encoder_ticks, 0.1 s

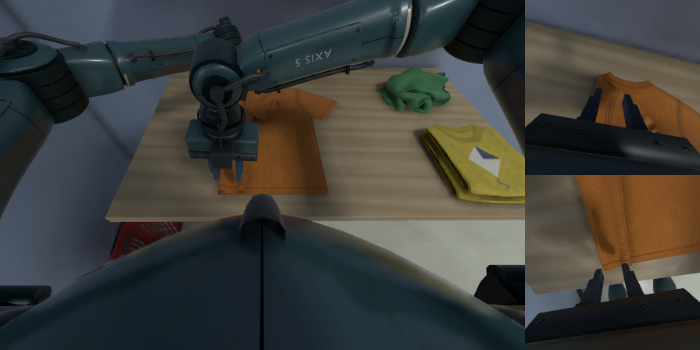R joints 105 6 -102 104 -78 72 -85, 342 70 842, 0 8 -100, 1 -100 -8, 33. L joints 89 16 -97 70 51 -60 67, 689 64 844, 70 -1 -72, -2 -100 0, 37. Torso joints 265. Base. Head 0 55. Camera 101 0 1182, 57 0 -82, 0 -100 0
3242,2111,886,3234,1157,2863,1087,33,3055,2232,948,2847,2629,1370,2806,37,265,0,0,2048,2047,2674

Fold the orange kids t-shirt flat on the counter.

3242,2108,884,3232,1157,2865,1087,33,3054,2230,949,2841,2629,1373,2803,34,265,0,0,2048,2047,2674
